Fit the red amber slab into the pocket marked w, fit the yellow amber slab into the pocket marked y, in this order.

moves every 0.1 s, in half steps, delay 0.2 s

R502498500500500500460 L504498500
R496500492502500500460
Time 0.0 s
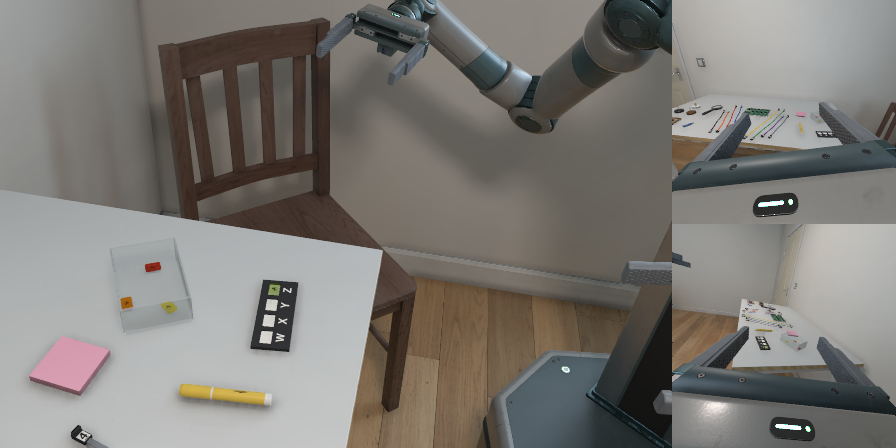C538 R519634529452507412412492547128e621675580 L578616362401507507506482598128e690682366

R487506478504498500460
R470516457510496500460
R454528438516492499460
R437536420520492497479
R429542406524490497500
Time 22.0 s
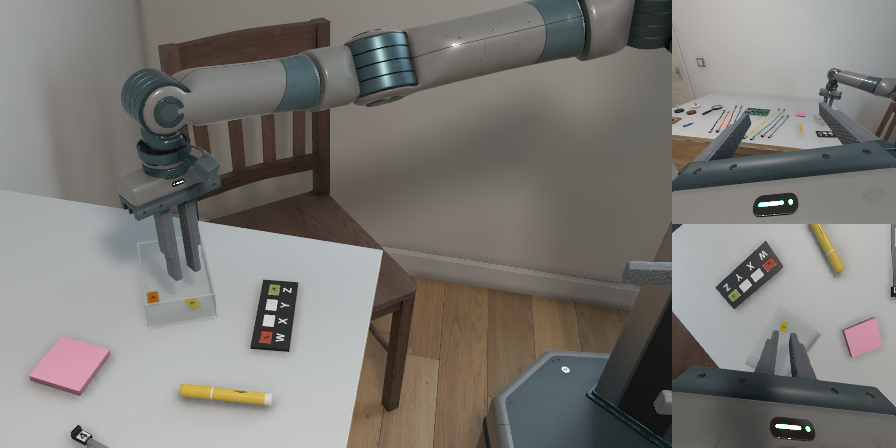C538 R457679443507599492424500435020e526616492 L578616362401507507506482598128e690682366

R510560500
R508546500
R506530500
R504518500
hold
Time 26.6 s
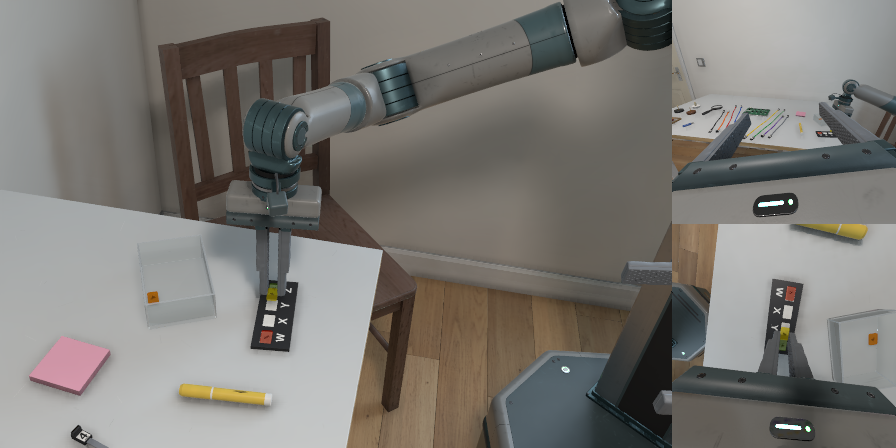C538 R489689445500599490400501506015e534642522 L578616362401507507506482598128e690682366

hold
hold
hold
hold
R500498500
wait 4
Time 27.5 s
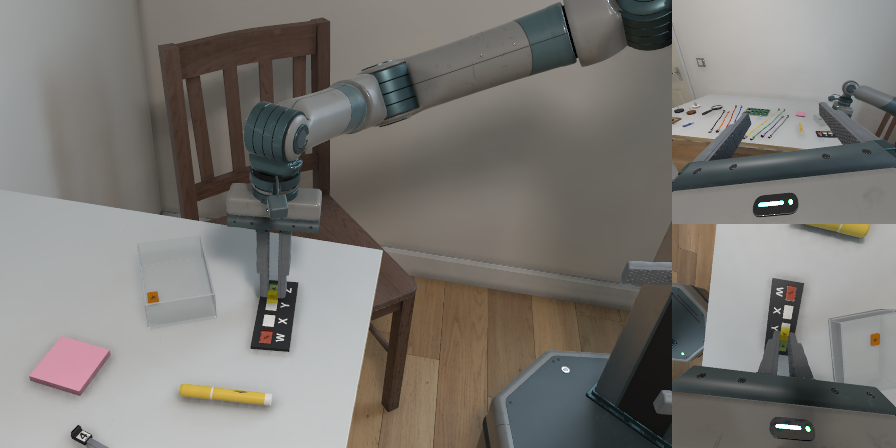C538 R489689445500599490400501506015e534642522 L578616362401507507506482598128e690682366

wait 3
R502500496500500502500
R502504492
R502508490
R502508492
R502508496
R502506498
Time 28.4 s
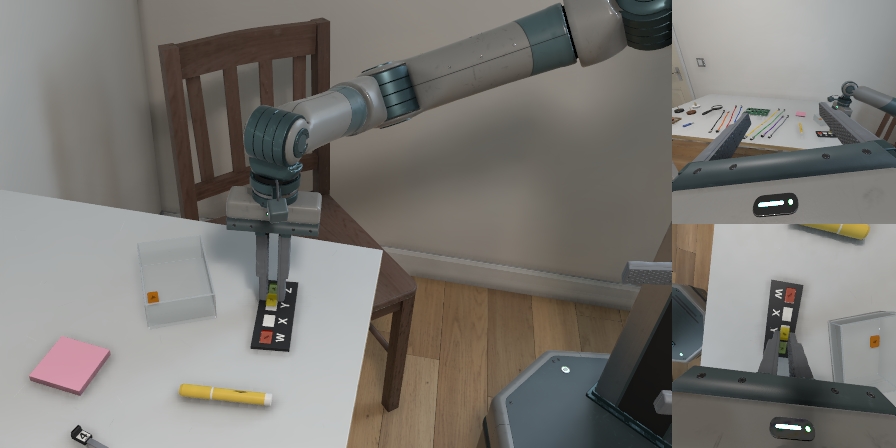C538 R489690444499599490400500506015e534642521 L578616362401507507506482598128e690682366

R502504500
R502502500
hold
hold
hold
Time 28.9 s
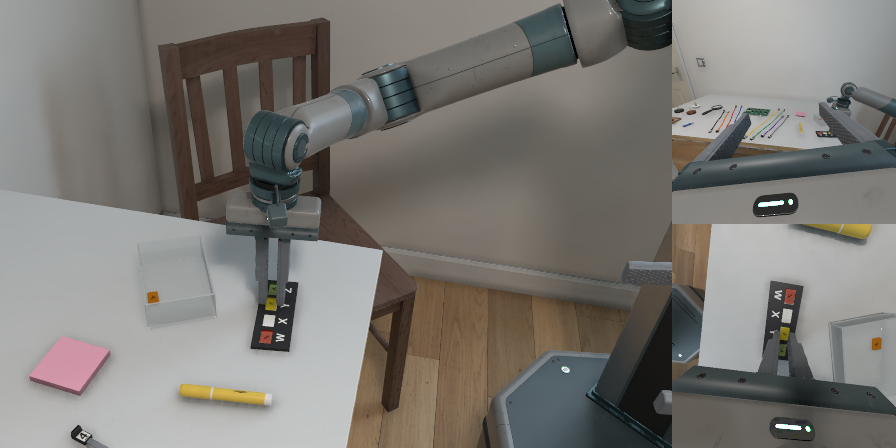C538 R489692444499599490400500506015e534643521 L578616362401507507506482598128e690682366

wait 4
R502496502500500500510
R502496502500500500507
hold
R504496500
hold
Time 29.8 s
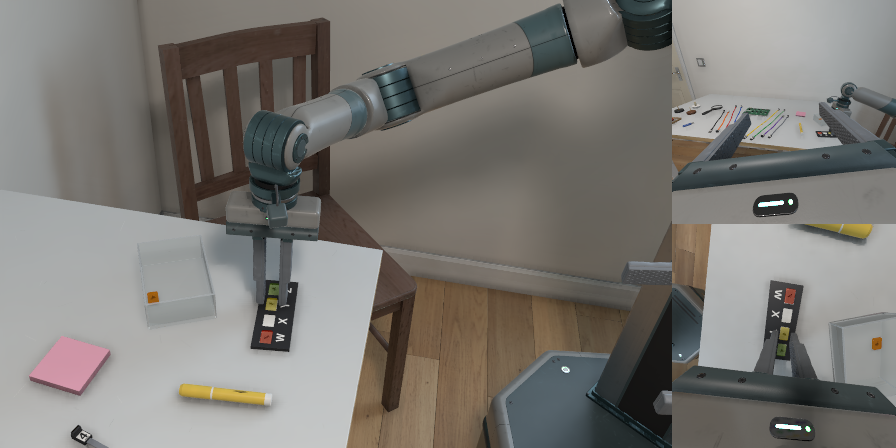C538 R489692444499599490400500506022e534643521 L578616362401507507506482598128e690682366

hold
R502498500
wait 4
R502476500
R502450500
R508416502
R518392503
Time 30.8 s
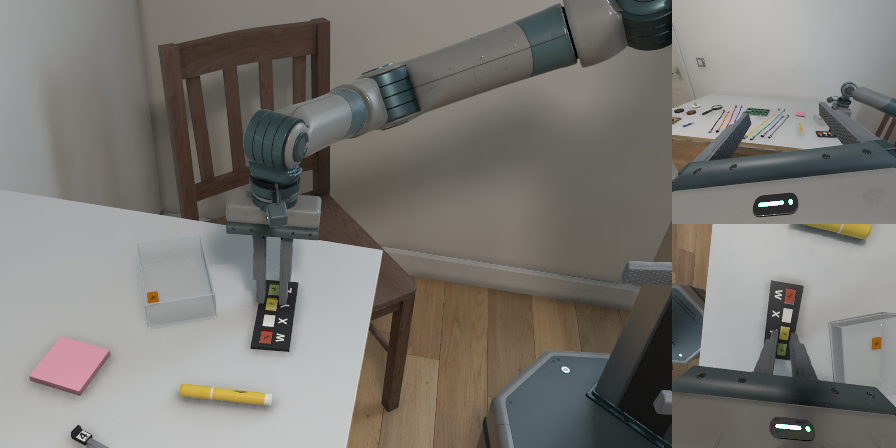C538 R489691444499599490400500506022e534643521 L578616362401507507506482598128e690682366

R542386509e482458511
R564396512500500500540e481448529
R575416513500498500540e483446539
R571436514500500500540e485448539
R554456510500500498540e489462526
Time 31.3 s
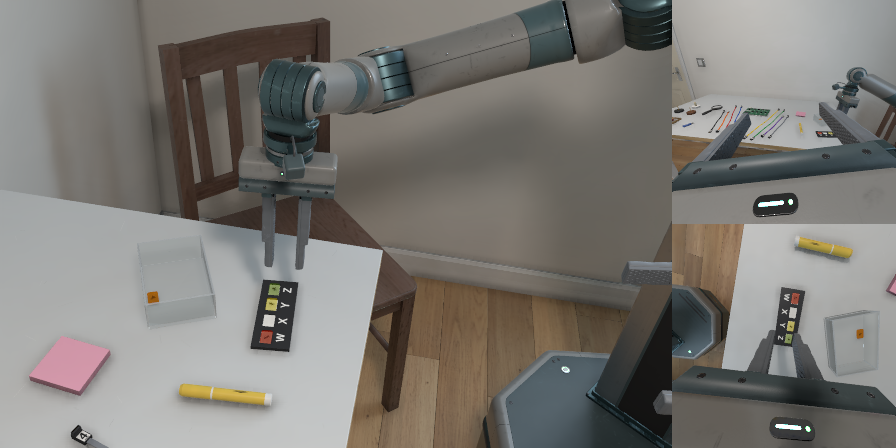C538 R495672445498599489400499506048e531636523 L578616362401507507506482598128e690682366

R536472507500500498540
R520484503500500498519
hold
hold
hold
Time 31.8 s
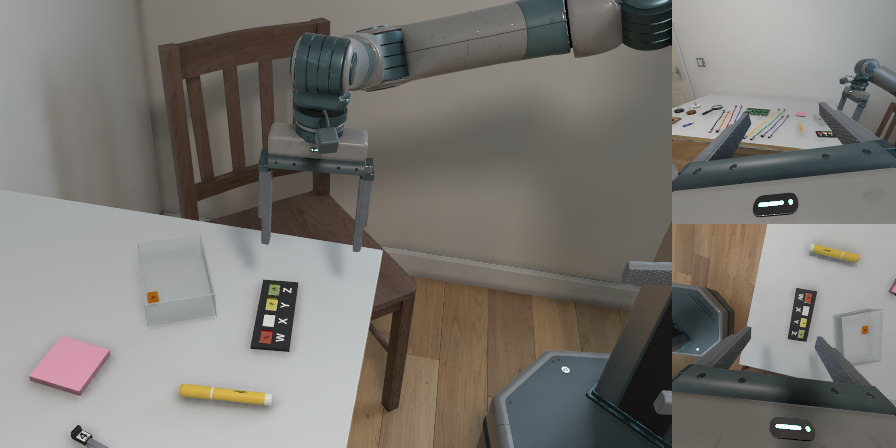C538 R503665446499599489400499505120e529629528 L578616362401507507506482598128e690682366

R504496500
hold
hold
hold
hold
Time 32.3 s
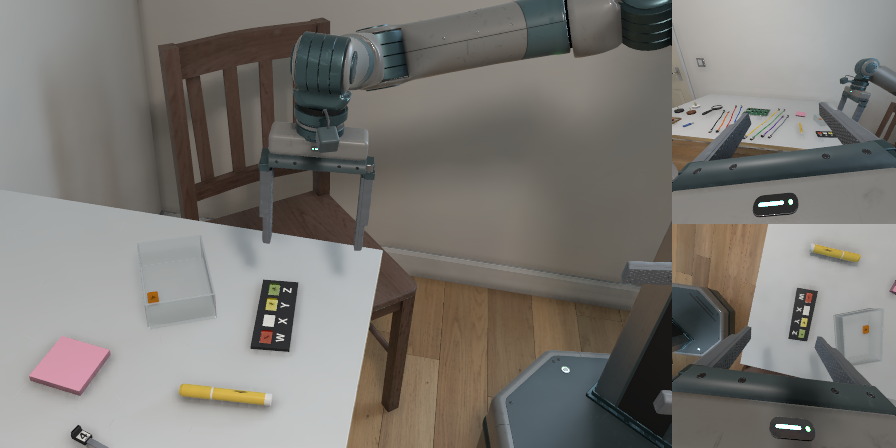C538 R503664446499599489400500506120e529629528 L578616362401507507506482598128e690682366

hold
hold
hold
hold
hold
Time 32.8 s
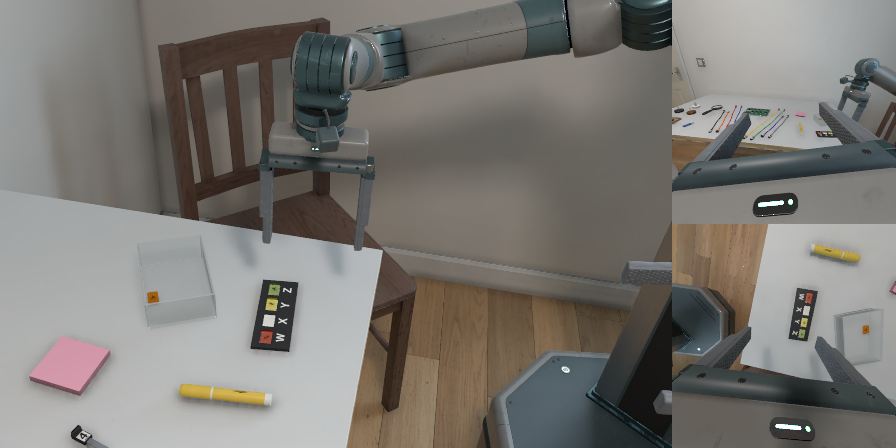C538 R503664446499599489400500506120e529629528 L578616362401507507506482598128e690682366

done
